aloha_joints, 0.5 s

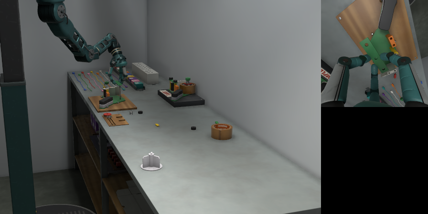R joints -48 41 64 -42 -114 -88, 458 315 925, -1 -1 -100, -51 86 0, 24, tips 0 -19 150, 21 12 153, -15 8 150. Torso joints 720. Base. Camera -117 -2298 1526, 29 92 -27, 95 -30 0
[-0.832, 0.715, 1.125, -0.732, -1.982, -1.530, 0.16, 0.000, -0.019, 0.150, 0.021, 0.012, 0.153, -0.015, 0.008, 0.150, 0.720, 0.000, 0.000, 0.000]

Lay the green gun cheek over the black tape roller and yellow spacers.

[-1.001, 0.848, 0.810, -0.654, -1.945, -1.262, 0.06, 0.000, -0.014, 0.148, 0.007, 0.004, 0.146, -0.008, 0.005, 0.146, 0.720, 0.000, 0.000, 0.000]
